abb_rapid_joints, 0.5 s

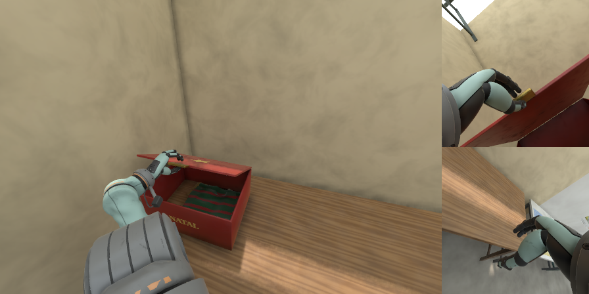R joints 25 64 -25 132 73 -90 69, 407 -239 1023, 0 0 -100, 97 25 0, 62, tips 12 2 105, 18 76 105, 4 76 105. L joints 7 7 101 135 100 -94 -3, 171 589 1151, 75 36 -55, -43 -37 -82, 17, tips 13 -24 104, 18 -54 105, 3 -54 105. Torso joints 339. Base. Head 60 29. Camera 58 79 1495, 42 76 -50, 87 -50 -4
T_ROB_R: MoveAbsJ [24.9,64.2,-25.5,131.7,73.2,-90.1,69.4], vmax, fine, tool0;
T_ROB_R: g_MoveTo 61.6;
T_ROB_R: Set_thumb [12.4,2.2,104.6];
T_ROB_R: Set_index [17.8,76.5,105.3];
T_ROB_R: Set_middle [3.6,76.3,104.9];
T_ROB_L: MoveAbsJ [6.8,7.1,101.4,135.3,99.8,-93.9,-3.0], vmax, fine, tool0;
T_ROB_L: g_MoveTo 17.2;
T_ROB_L: Set_thumb [12.6,-24.5,104.3];
T_ROB_L: Set_index [17.8,-54.3,105.3];
T_ROB_L: Set_middle [3.3,-54.2,105.4];
Set_torso [338.9];
Set_base [0.0,0.0,0.0];
Set_head [60.3,28.6];

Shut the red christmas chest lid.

T_ROB_R: MoveAbsJ [24.9,64.1,-25.5,131.6,73.1,-90.0,69.3], vmax, fine, tool0;
T_ROB_R: g_MoveTo 61.5;
T_ROB_R: Set_thumb [12.5,2.1,104.6];
T_ROB_R: Set_index [17.8,76.3,105.3];
T_ROB_R: Set_middle [3.7,76.0,104.9];
T_ROB_L: MoveAbsJ [13.5,-4.0,113.9,127.4,117.6,-97.1,-25.7], vmax, fine, tool0;
T_ROB_L: g_MoveTo 15.4;
T_ROB_L: Set_thumb [13.2,-26.7,103.6];
T_ROB_L: Set_index [17.8,-54.5,105.4];
T_ROB_L: Set_middle [3.3,-54.1,105.4];
Set_head [60.1,28.6];
